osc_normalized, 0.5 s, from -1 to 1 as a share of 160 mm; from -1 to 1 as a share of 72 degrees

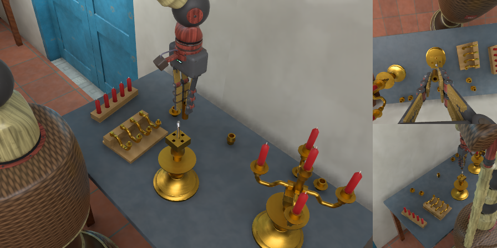R 447 -212 1089, 0 0 -100, 0 100 0, 17. Base. Camera -22 -741 1700, 48 53 -70, 77 -64 4

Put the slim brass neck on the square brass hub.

[-0.077, 0.038, -0.034, 0.000, 0.000, 0.000, 0.99, 0.000, 0.000, 0.000]
